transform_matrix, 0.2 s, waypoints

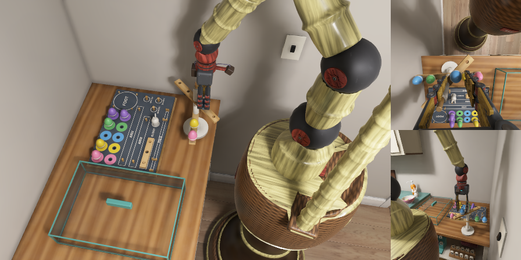R 395 -175 255, 0 0 -100, -23 97 0, 48. Base. Camera 147 593 1236, 19 -53 -83, -93 -35 1
matrix: -0.972 -0.235 -0.002 0.395 -0.235 0.972 0.004 -0.175 0.001 0.004 -1.000 0.255; gripper: 0.048
base: 0.000 0.000 0.000

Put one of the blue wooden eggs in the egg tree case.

matrix: -0.972 -0.235 0.004 0.396 -0.235 0.972 0.000 -0.176 -0.004 -0.001 -1.000 0.236; gripper: 0.024
